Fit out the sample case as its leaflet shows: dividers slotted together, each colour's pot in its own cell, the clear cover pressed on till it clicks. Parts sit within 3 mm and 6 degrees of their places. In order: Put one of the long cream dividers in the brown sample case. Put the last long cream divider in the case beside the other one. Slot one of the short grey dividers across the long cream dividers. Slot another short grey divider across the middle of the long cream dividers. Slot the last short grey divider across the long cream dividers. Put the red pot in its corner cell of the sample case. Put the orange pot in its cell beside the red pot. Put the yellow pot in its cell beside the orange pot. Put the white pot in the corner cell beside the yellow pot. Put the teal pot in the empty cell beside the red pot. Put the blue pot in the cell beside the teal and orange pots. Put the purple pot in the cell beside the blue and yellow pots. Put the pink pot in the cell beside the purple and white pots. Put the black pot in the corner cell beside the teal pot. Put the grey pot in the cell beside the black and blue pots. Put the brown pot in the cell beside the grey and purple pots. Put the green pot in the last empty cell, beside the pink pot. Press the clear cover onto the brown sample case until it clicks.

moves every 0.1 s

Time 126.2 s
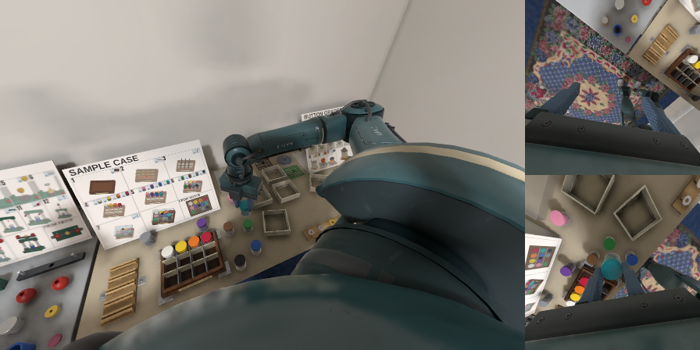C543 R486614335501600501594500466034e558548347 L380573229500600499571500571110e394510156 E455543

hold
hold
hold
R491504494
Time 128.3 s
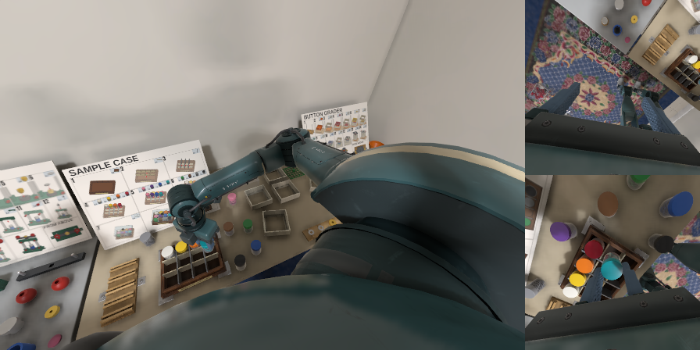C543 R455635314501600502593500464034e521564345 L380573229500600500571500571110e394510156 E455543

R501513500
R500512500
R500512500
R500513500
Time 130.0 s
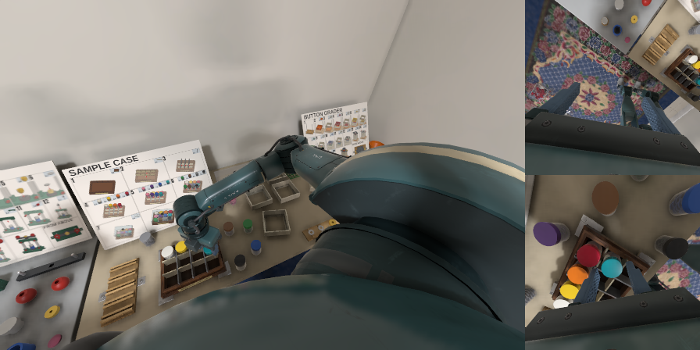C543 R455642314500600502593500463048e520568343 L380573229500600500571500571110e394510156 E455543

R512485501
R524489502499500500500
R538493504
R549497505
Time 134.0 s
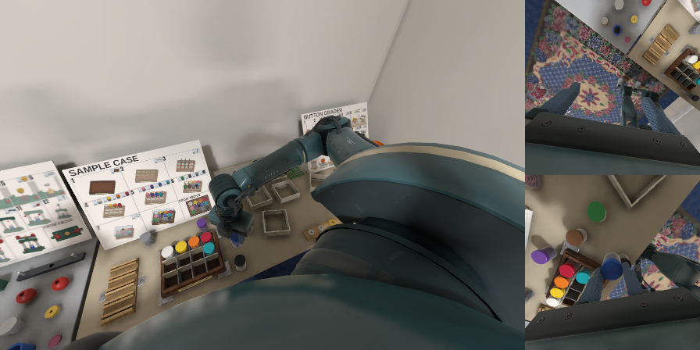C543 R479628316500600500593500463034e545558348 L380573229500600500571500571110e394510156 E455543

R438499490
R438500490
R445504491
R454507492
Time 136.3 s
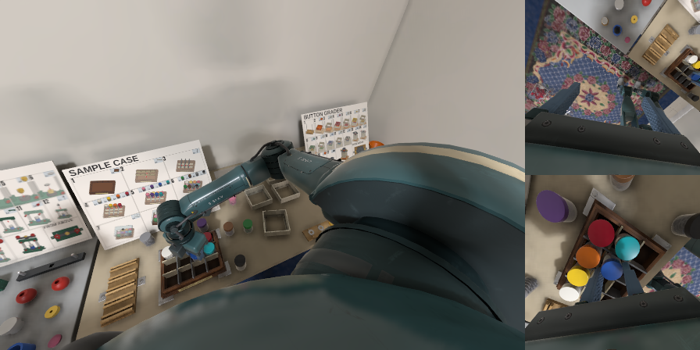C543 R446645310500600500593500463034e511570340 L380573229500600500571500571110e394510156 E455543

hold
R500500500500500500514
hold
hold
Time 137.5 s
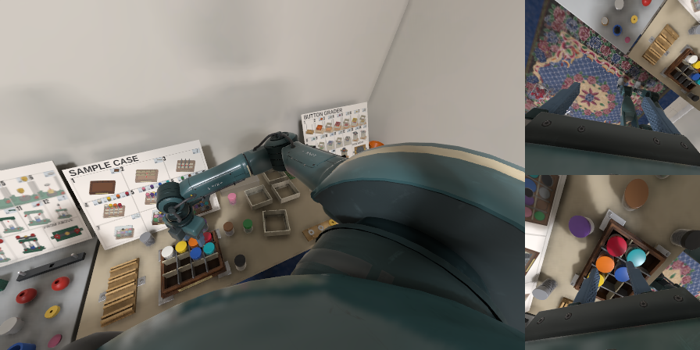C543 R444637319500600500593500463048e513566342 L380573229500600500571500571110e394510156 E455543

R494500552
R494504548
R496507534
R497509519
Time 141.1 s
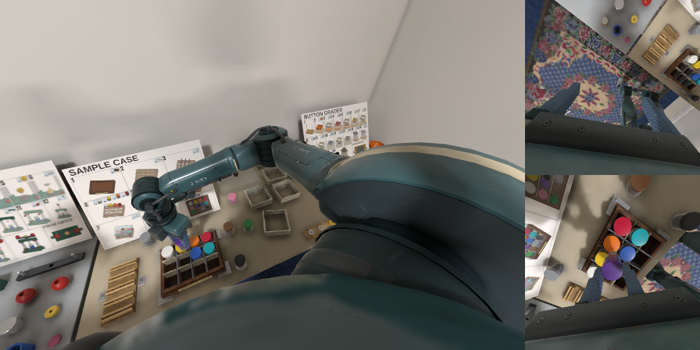C543 R437628314500600500593500463034e506561341 L380572229500600500571500571110e394510156 E455543

R496512472
R498515488
R499513497
R500508500
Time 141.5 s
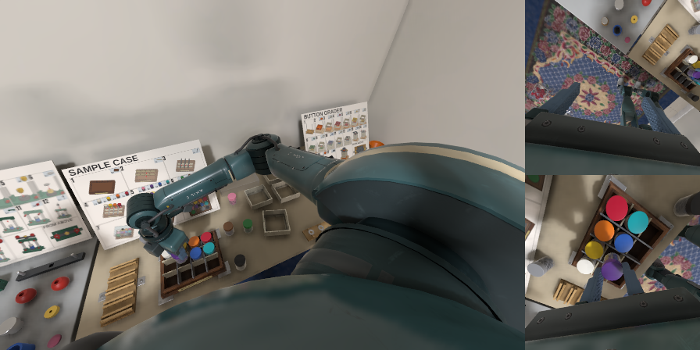C543 R436634306500600500593500463034e502564338 L380572229500600500571500571110e394510156 E455543

R500504500
hold
R500500500
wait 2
R500504500
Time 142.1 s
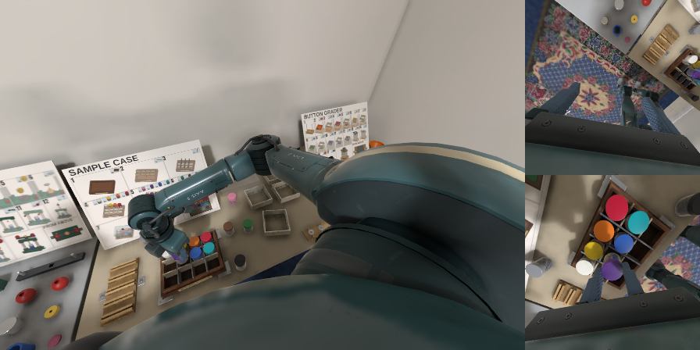C543 R436635306500600500593500463034e502565338 L380572229500600500571500571110e394510156 E455543

R500508500
R500511500
R500511500
R500513500
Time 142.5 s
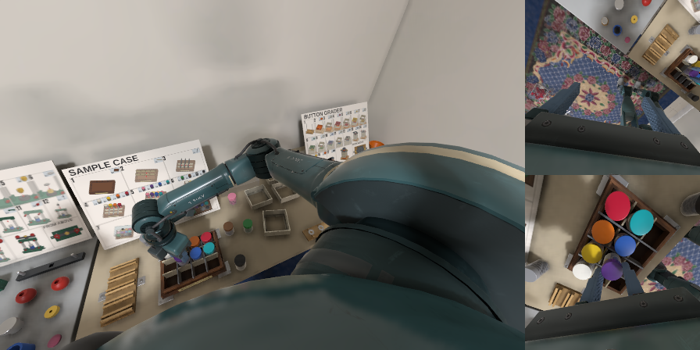C543 R436639306500600500593500463034e502567337 L380572229500600500571500571110e394510156 E455543

R500515500
R500513500
R500507500
R500503500
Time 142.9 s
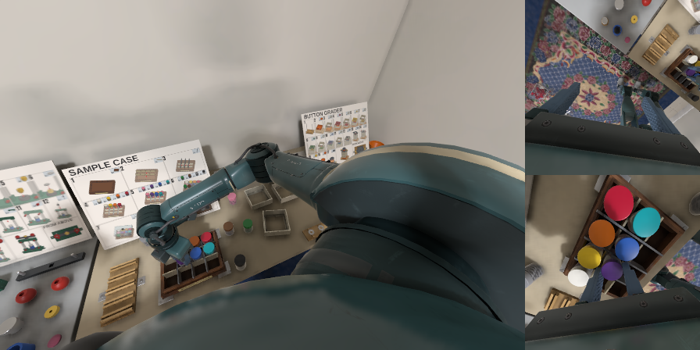C543 R436644306500600500593500463034e502569336 L380572229500600500571500571110e394510156 E455543

hold
hold
hold
R500500500500500500514
hold
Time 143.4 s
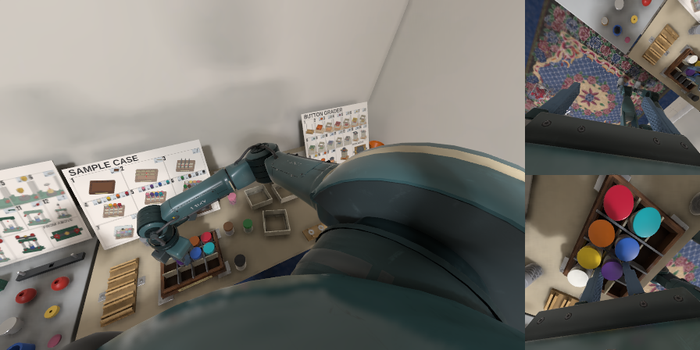C543 R436644306500600500593500463035e502569335 L380572229500600500571500571110e394510156 E455543

hold
hold
R500495500
R500488500
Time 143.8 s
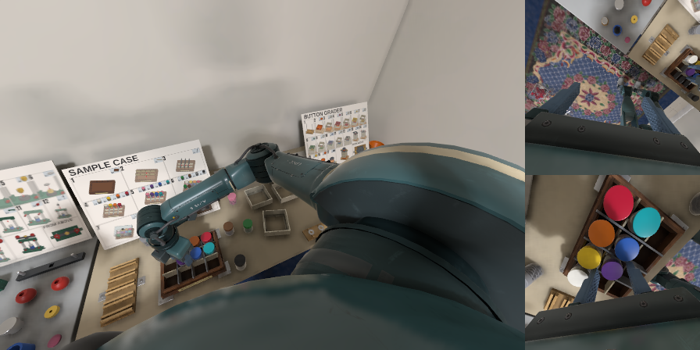C543 R436644306500600500593500463048e502569336 L380572229500600500571500571110e394510156 E455543

R502484504500499500500
R508486510500497500500
R516490522500493500500
R525494533500487500500
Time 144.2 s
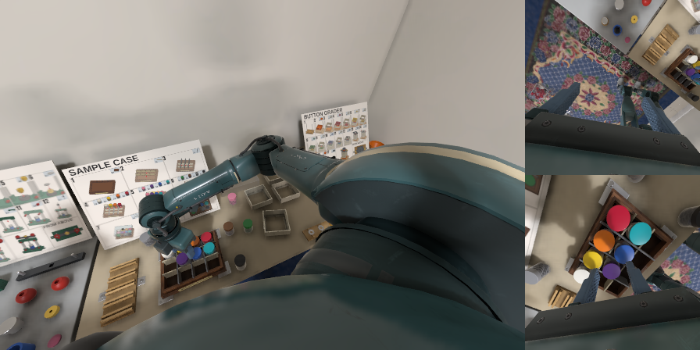C543 R440638311500600500595500468048e507565340 L380572229500600500571500571110e394510156 E455543

R530497540500481500500
R531499542500478500500
R531500543500478500500
R532500546500480500500
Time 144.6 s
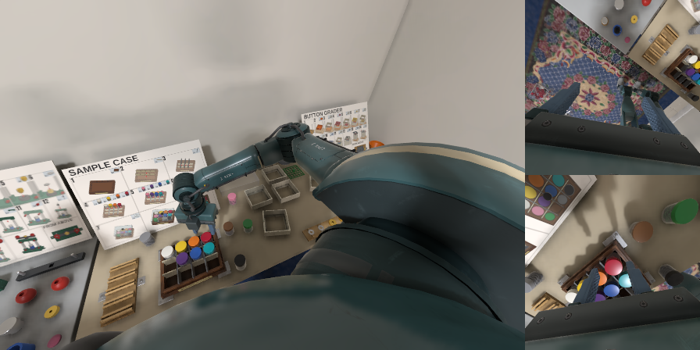C543 R453637329500600500600500498048e523561346 L380572229500600500571500571110e394510156 E455543

R532500549500481500500
R530500550500480499500
R525501552500478499500
R518501554500479500500
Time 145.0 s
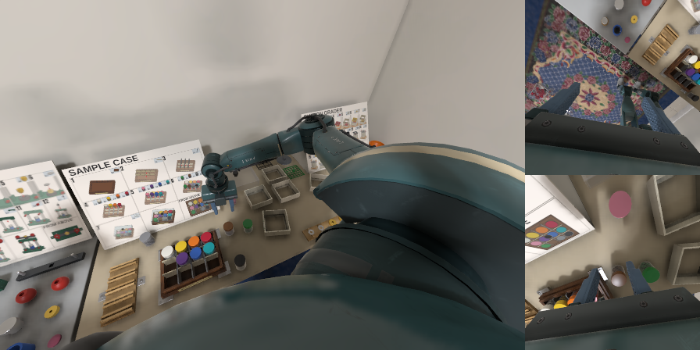C543 R465637351500600500596500528048e536557349 L380572229500600500571500571110e394510156 E455543

R509501550500481500500
R501502544500482500500
R497505533501485500500
R497508521501490500500
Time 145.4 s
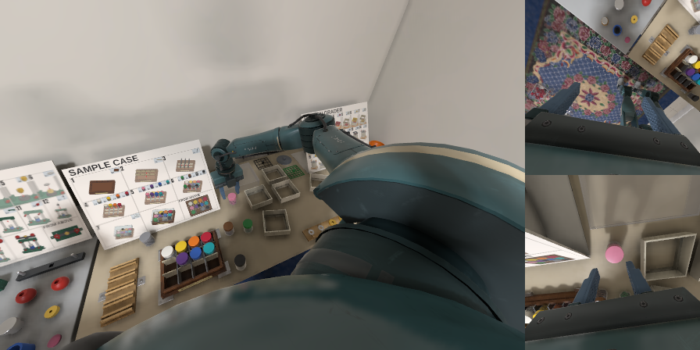C543 R467637368500600499587500550048e534557349 L380572229500600500571500571110e394510156 E455543

R498509510500495500500
R499508504
R500505501
R500502500501500500500
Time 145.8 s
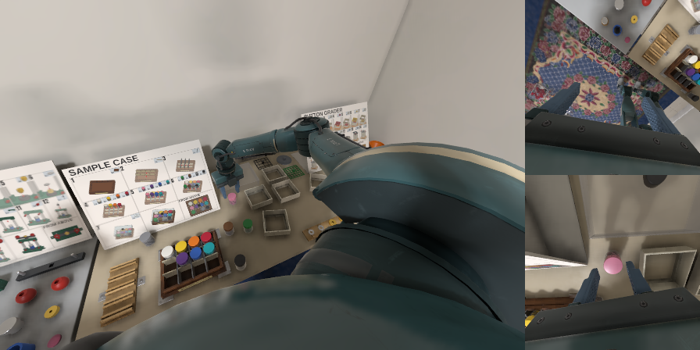C543 R467641372500600499583500555048e532559348 L380572229500600500571500571110e394510156 E455543

hold
hold
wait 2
R501505499
R502510499
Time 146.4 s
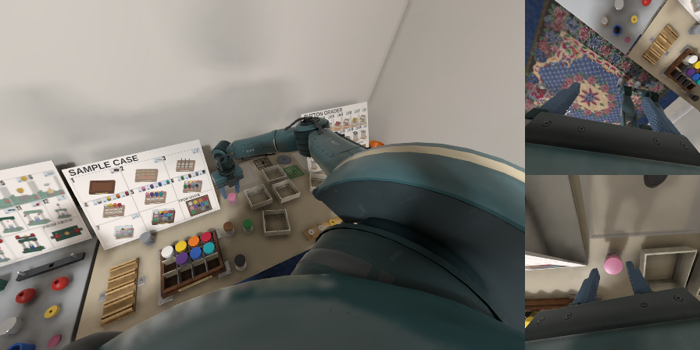C543 R467642372500600500583500555048e532559348 L380572229500600500571500571110e394510156 E455543

R502513500
R500512500
R500508500
hold
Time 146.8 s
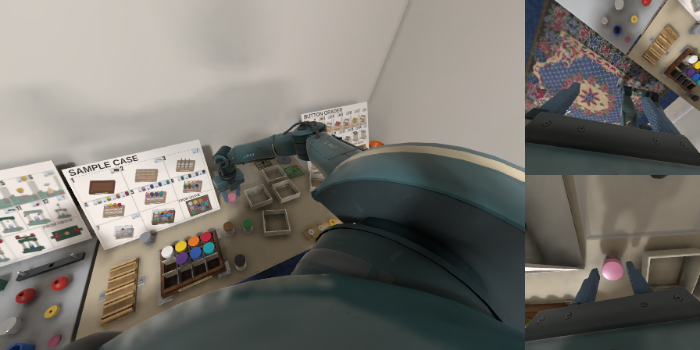C543 R467647372500600500583500555048e531561347 L380572229500600500571500571110e394510156 E455543

hold
hold
R500500500500500500460
R500500500500500500460
R500500500500500500460
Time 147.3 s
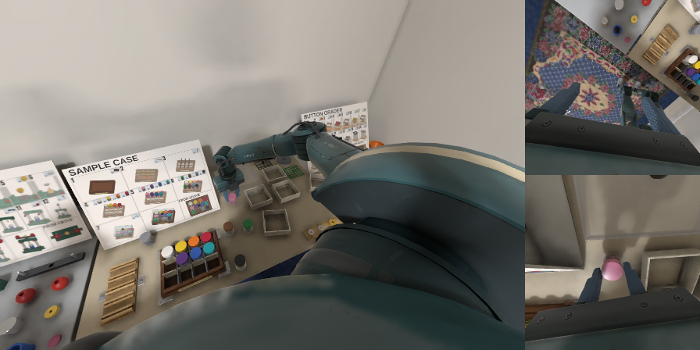C543 R467647372500600500583500555036e531561347 L380572229500600500571500571110e394510156 E455543

R500500500500500500461
hold
hold
R500494500
R500483500
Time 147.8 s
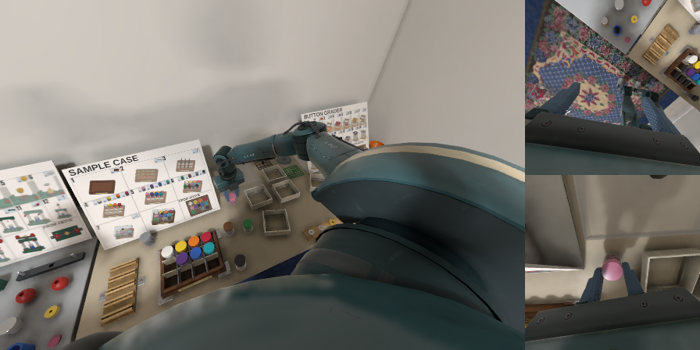C543 R467646372500600500583500555034e531561347 L380572229500600500571500571110e394510156 E455543

R498471498
R496465493
R490466483500503500500
R481474468500509500500
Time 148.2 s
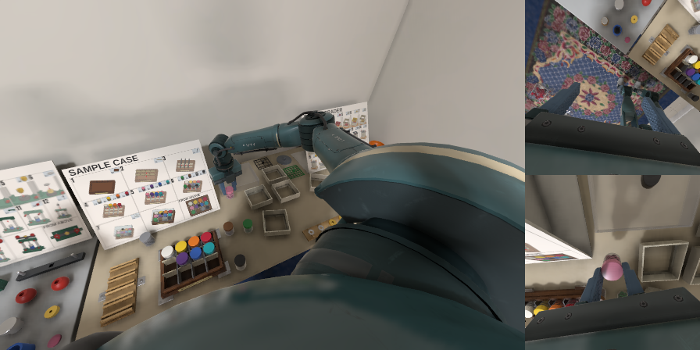C543 R466634370500600501584500555034e534555349 L380572229500600500571500571110e394510156 E455543

R474483457500515500500e486494500
R470492450499519499500e477498498
R469498447499521500500e472503496
R468500444500523500500e469505494
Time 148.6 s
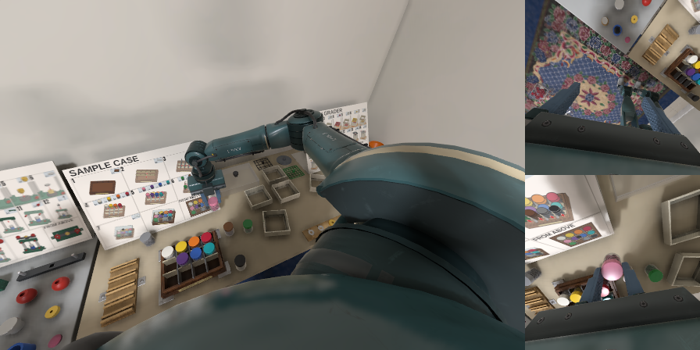C543 R455628351500600500594500534034e525554348 L380573229500600500571500571110e394510156 E455543

R468500444500524500500
R467500444500524500500
R468500445500523500500
R468500445500523500500
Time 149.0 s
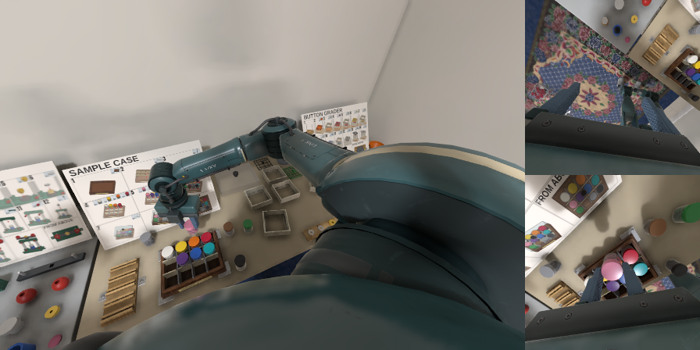C543 R441628327500600500600500499034e509557343 L380573229500600500571500571110e394510156 E455543

R470502449499522500500
R472505454500520501500
R479509465500515501500
R489514479500509501500
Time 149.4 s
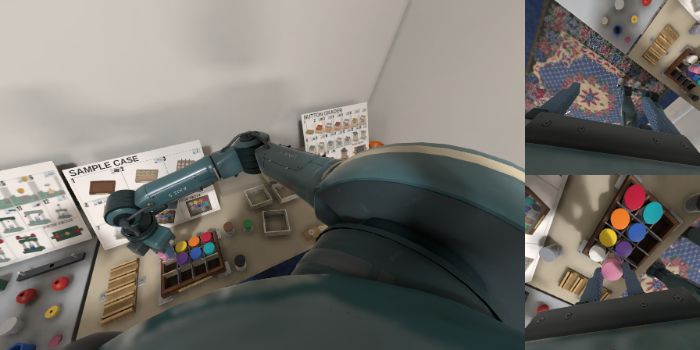C543 R427630304500600500595500467034e494562334 L380573229500600500571500571110e394510156 E455543

R496514493500504500500
R499510498
R500506500
hold
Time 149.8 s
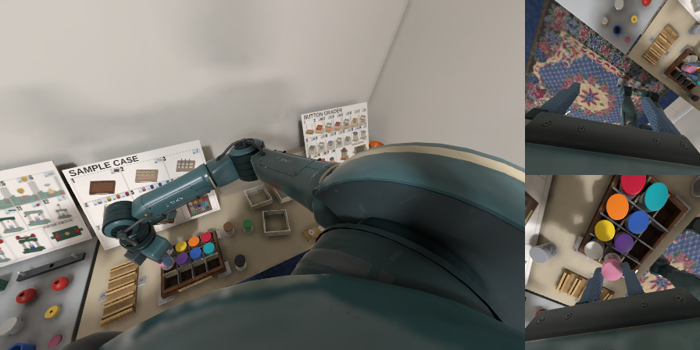C543 R426635302500600500593500464034e493564332 L380573229500600500571500571110e394510156 E455543

hold
hold
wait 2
R500503500
R500508500
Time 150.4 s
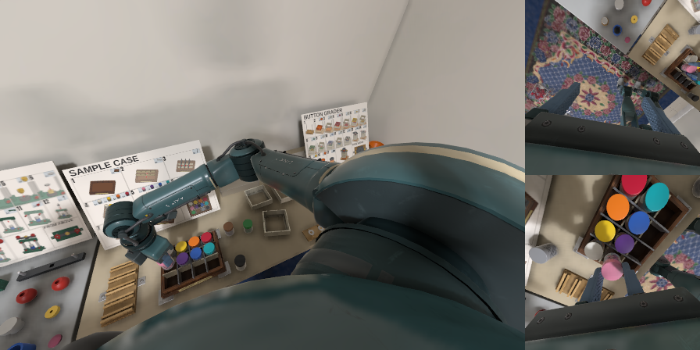C543 R426635302500600500593500464034e493565332 L380573229500600500571500571110e394510156 E455543

R500511500
R500512500
R500514500
R500515500
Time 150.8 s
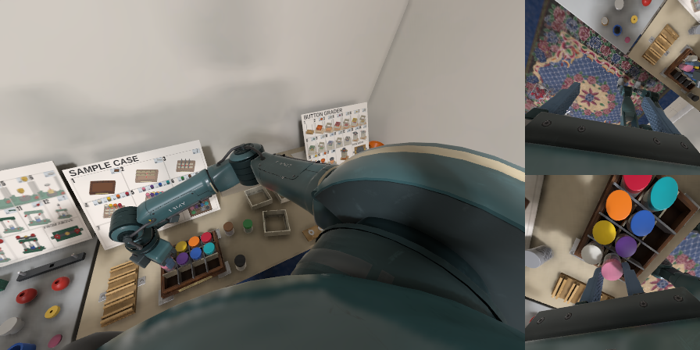C543 R426641302500600500593500464034e493567330 L380573229500600500571500571110e394510156 E455543

R500511499
R500507499
hold
R500501501
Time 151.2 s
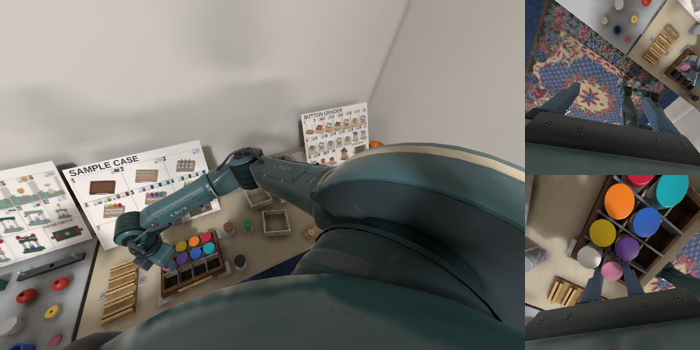C543 R426644302500600500593500464034e493569329 L380573229500600500571500571110e394510156 E455543

hold
hold
R500500500500501500514
hold
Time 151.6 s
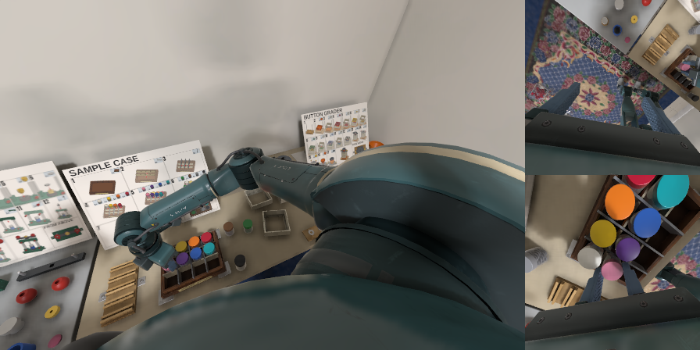C543 R426645302500600500593500464035e493569329 L380573229500600500571500571110e394510156 E455543

hold
hold
R501499500
R501492500
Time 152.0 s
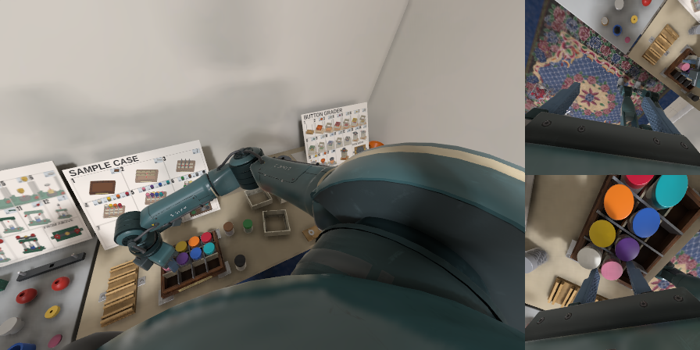C543 R427644302500600500593500463048e493569330 L380573229500600500571500571110e394510156 E455543

R501484500
R508483500
R518487501
R534492503
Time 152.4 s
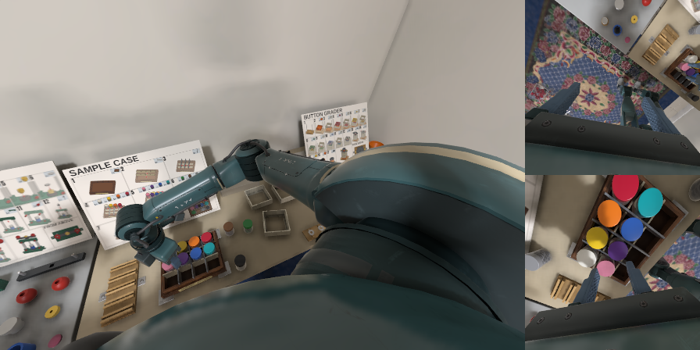C543 R432638303500600500593500463048e496566333 L380573229500600500571500571110e394510156 E455543

R548496504
R556499504
R559500503
R559500503
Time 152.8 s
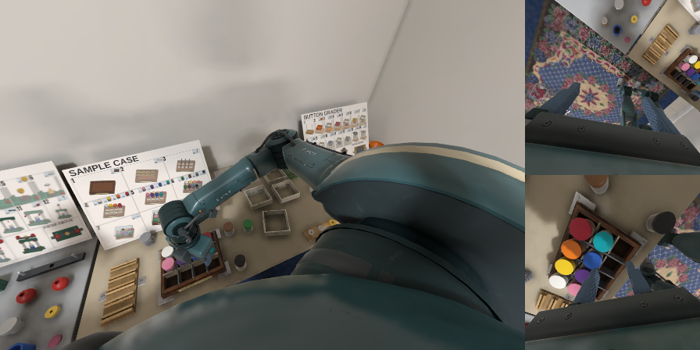C543 R456637304499600500593501463048e514564343 L380573229500600500571500571110e394510156 E455543

R559501504
R557503503
R549505503
R534508502
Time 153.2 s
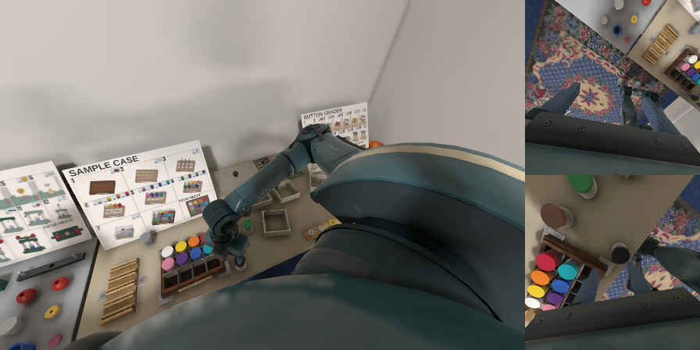C543 R478638306500600500593500463048e535563347 L380573229500600500571500571110e394510156 E455543

R519509501
R508508500
R502506500
R500504500
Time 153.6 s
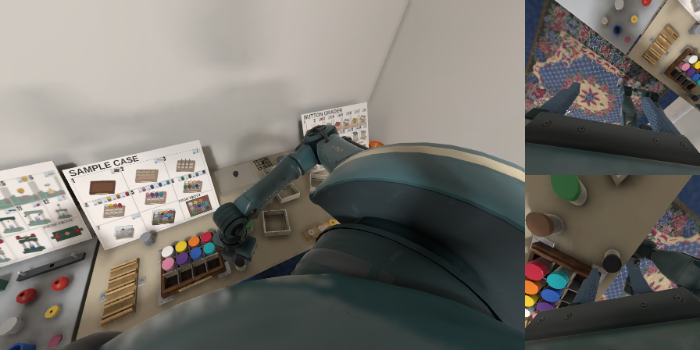C543 R482641306500600500593500463048e540563347 L380573229500600500571500571110e394510156 E455543

hold
hold
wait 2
R500505500
R500511500
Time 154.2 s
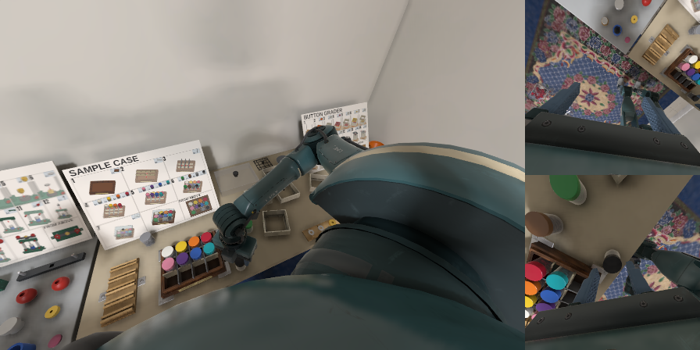C543 R481642306500600500593500463048e539564347 L380573229500600500571500571110e394510156 E455543

R500514500
R500513500
R500508500
R500503500
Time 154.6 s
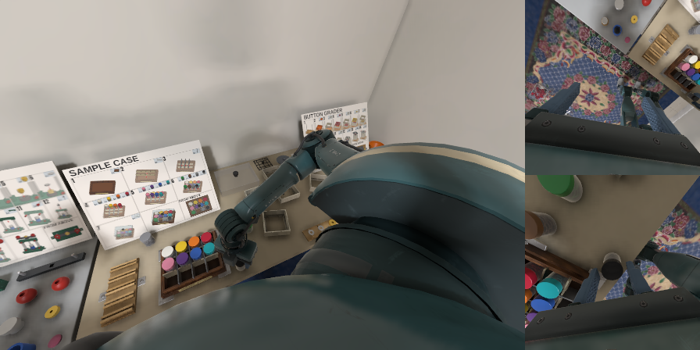C543 R482647306500600500593500463048e539566346 L380573229500600500571500571110e394510156 E455543

hold
hold
R500500500500499500460
R500500500500500500460
R500500500500500500460
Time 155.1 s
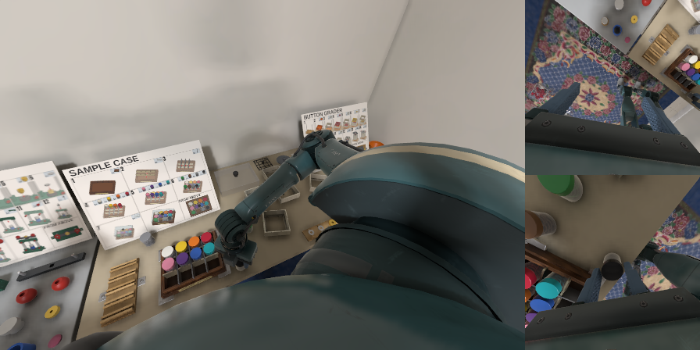C543 R482648306500600500593500464036e539566346 L380573229500600500571500571110e394510156 E455543

R500500500500500500464
hold
hold
R500494500
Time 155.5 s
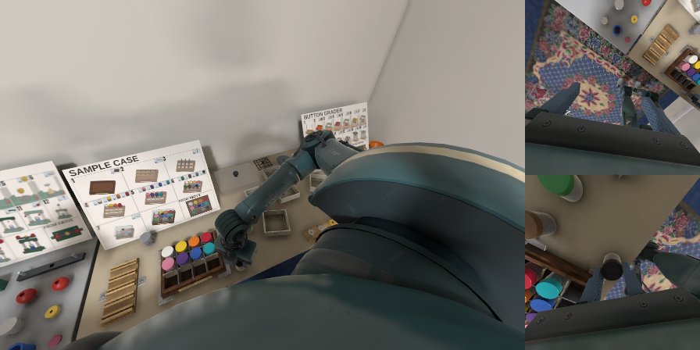C543 R482647306500600500593500464034e539566346 L380573229500600500571500571110e394510156 E455543

R500483500e501490504
R497471501e500484506
R493460500e498482506
R484461500e489484505
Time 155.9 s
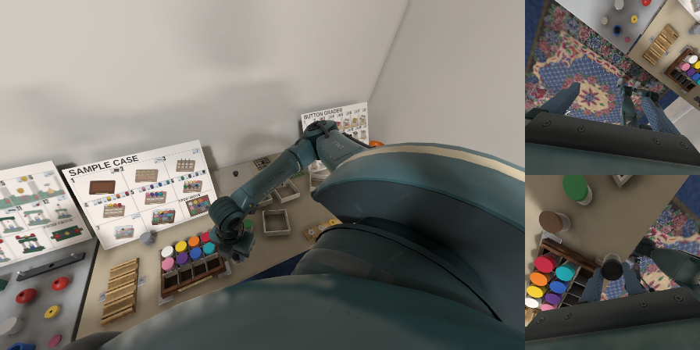C543 R479633306500600500593500464034e539561348 L380573229500600500571500571110e394510156 E455543

R472473499e476490503
R462487499e465497499
R456499499e460503495
R462508499500500501500
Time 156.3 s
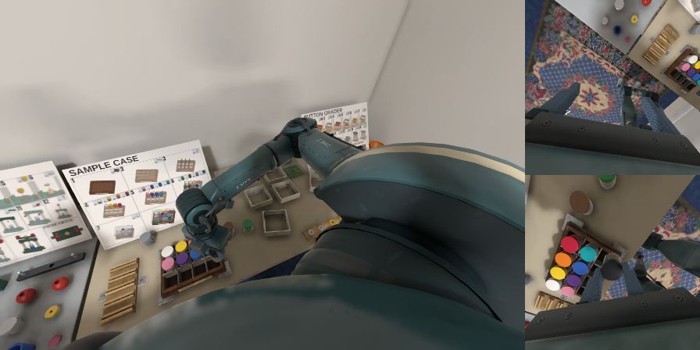C543 R463629305501600500593499463034e525559347 L380573229500600500571500571110e394510156 E455543

R478515499
R493515500
R499511500
R500506500
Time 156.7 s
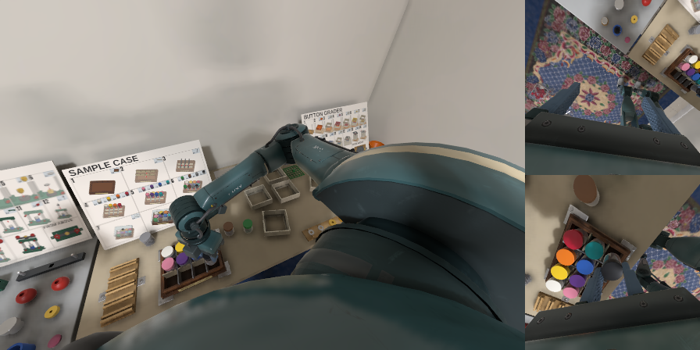C543 R459634305500600500593500464034e520562345 L380573229500600500571500571110e394510156 E455543

R500503500
hold
R500500500
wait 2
R500504500
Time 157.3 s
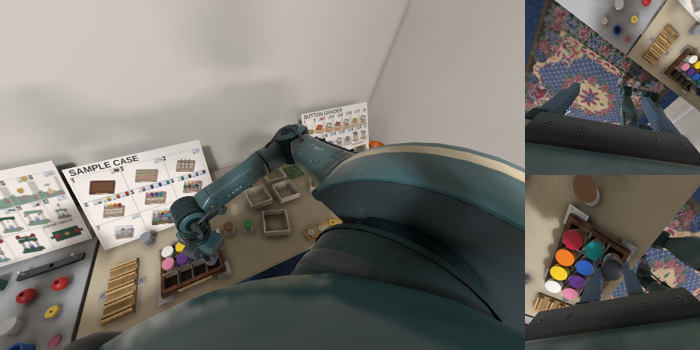C543 R459635305500600500593500464034e520562345 L380573229500600500571500571110e394510156 E455543

R500508499
R501511499
R500512500
R500514500
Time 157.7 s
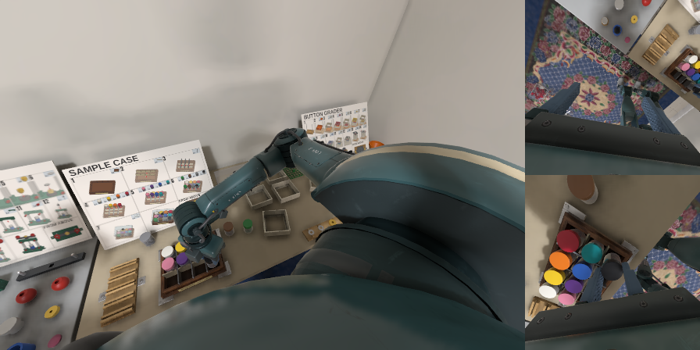C543 R459640305500600500593500464034e520564345 L380573229500600500571500571110e394510156 E455543

R500515500
R500512500
R500507500
R500503500
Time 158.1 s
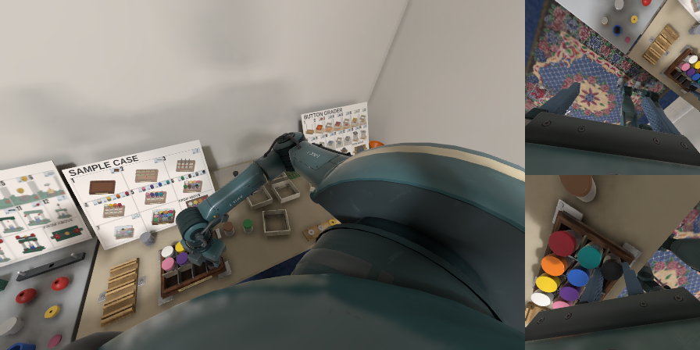C543 R459644305500600500593500464034e520567344 L380573229500600500571500571110e394510156 E455543

hold
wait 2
R500500500500500500514
hold
hold
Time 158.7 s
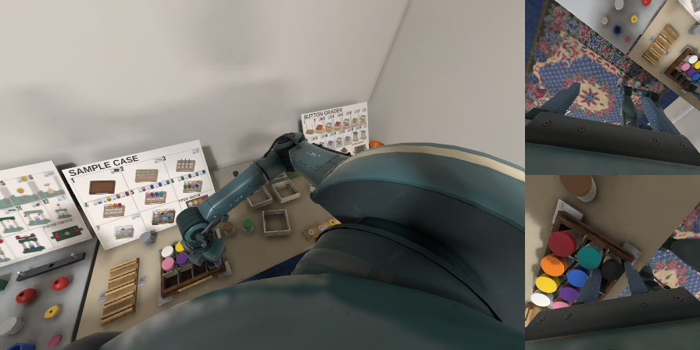C543 R459645305500600500593500464042e520567344 L380573229500600500571500571110e394510156 E455543

hold
R500495500
R500485500
R499472503
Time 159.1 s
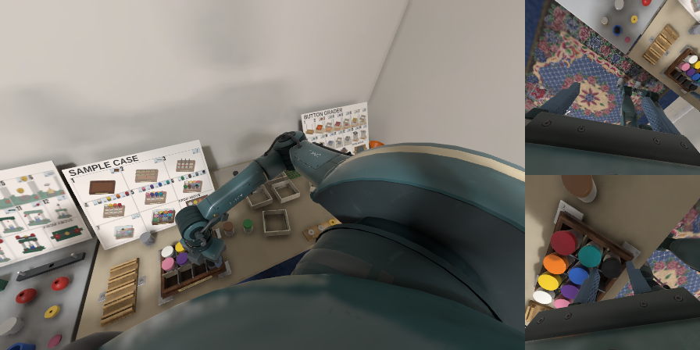C543 R460642305500600500593500464048e520566344 L380573229500600500571500571110e394510156 E455543

R496462508
R492462517
R486469528
R480480540500504499500
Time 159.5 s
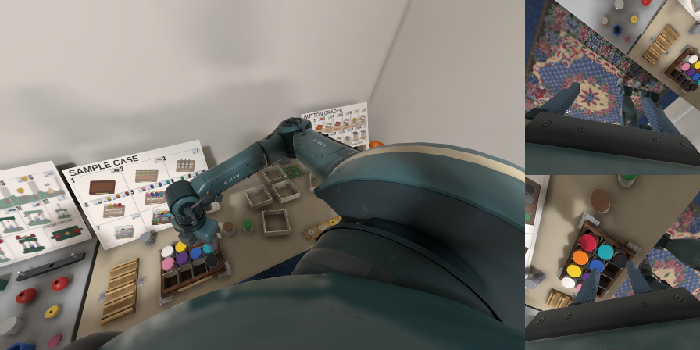C543 R456626312499600500593501464048e521557347 L380573229500600500571500571110e394510156 E455543

R476491548500509499500
R474498551500514500500
R474500552500518500500
R478500544500517500500
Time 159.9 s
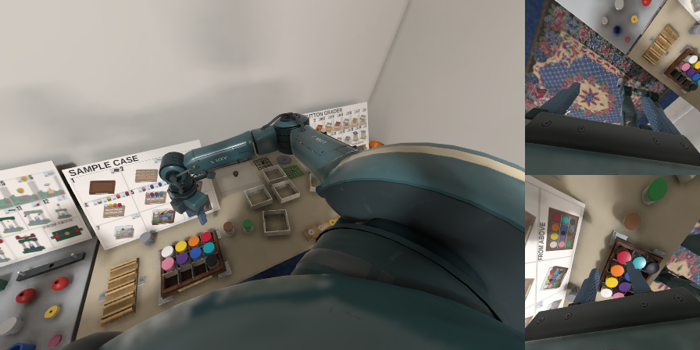C543 R447624331500600500586500449048e518556346 L380573229500600500571500571110e394510156 E455543

R484500532501513501500
R490500520501508501500
hold
hold
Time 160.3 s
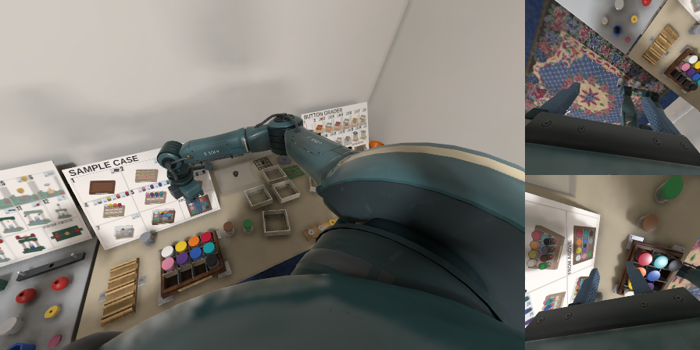C543 R441624343500600499577500436048e514556345 L380573229500600500571500571110e394510156 E455543

hold
hold
B500500504
B500500517
